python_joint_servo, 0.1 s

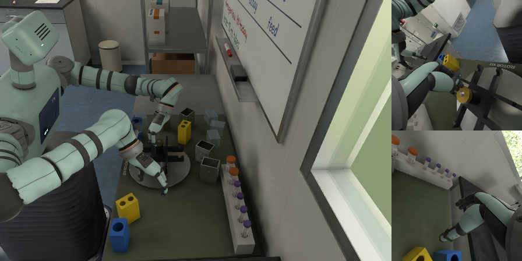R joints 105 89 -78 123 -144 108 -121, 515 -311 200, 0 1 -100, 82 -57 0, 73, tips 12 -4 105, 17 82 106, 4 82 105. L joints 87 22 -41 73 132 -110 -16, 508 -68 153, -1 -1 -100, 45 89 -2, 0, tips 27 -57 91, 17 -39 101, 3 -42 103. Torso joints 157. Base. Camera 582 -836 801, 7 79 -61, 100 -6 4
right.servo_j([1.832, 1.550, -1.358, 2.150, -2.519, 1.883, -2.114])
right.gripper.move(0.073)
right.move_thumb(0.012, -0.004, 0.105)
right.move_index(0.017, 0.082, 0.106)
right.move_middle(0.004, 0.082, 0.105)
left.servo_j([1.524, 0.378, -0.720, 1.278, 2.304, -1.914, -0.279])
left.gripper.move(0.000)
left.move_thumb(0.027, -0.057, 0.091)
left.move_index(0.017, -0.039, 0.101)
left.move_middle(0.003, -0.042, 0.103)
torso.move(0.157)
base.move(0.000, 0.000, 0.000)

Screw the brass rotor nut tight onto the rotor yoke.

right.servo_j([1.834, 1.548, -1.358, 2.150, -2.520, 1.887, -2.114])
right.gripper.move(0.074)
left.servo_j([1.539, 0.395, -0.719, 1.279, 2.322, -1.928, -0.265])
left.gripper.move(0.002)
left.move_thumb(0.020, -0.027, 0.104)
left.move_index(0.014, -0.055, 0.102)
left.move_middle(0.004, -0.057, 0.104)
base.move(0.000, 0.000, 0.001)
